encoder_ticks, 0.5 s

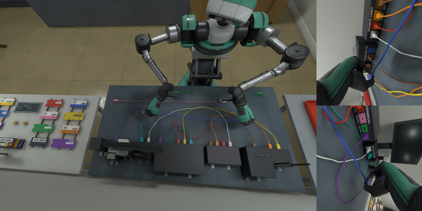R joints 116 70 -111 107 36 -77 34, 578 -447 95, -3 -70 -72, 100 -3 0, 4, tips 15 33 124, 16 59 126, 7 45 63, -10 42 56, -22 41 51. L joints 115 26 -110 95 47 -91 53, 616 159 93, 7 69 -72, -100 9 0, 4, tips 15 -33 124, 16 -60 125, 7 -45 63, -10 -42 57, -22 -42 51. Torso joints 169. Base. Camera 910 -287 939, -41 -10 -91, -6 99 -8
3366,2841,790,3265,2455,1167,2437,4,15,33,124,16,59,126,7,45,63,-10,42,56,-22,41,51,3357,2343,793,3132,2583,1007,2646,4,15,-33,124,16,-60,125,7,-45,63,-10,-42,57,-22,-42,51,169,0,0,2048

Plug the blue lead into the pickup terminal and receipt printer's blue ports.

3350,2833,805,3215,2471,1361,2296,0,17,46,120,18,48,122,7,44,63,-10,42,56,-21,41,51,3353,2393,788,3116,2526,1202,2502,1,16,-44,121,18,-49,121,7,-45,63,-10,-43,56,-21,-42,51,169,0,0,2048
